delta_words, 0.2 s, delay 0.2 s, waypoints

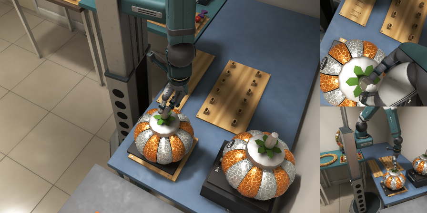R 17 730 547, -45 80 -39, 60 60 53, 14, tips 14 26 124, 15 67 125, 7 44 66. Base. Camera 978, 0 79 61, 100 0 0

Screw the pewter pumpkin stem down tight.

R right 1 near 3 cw 52 close 14t501509498i501491498m500500498
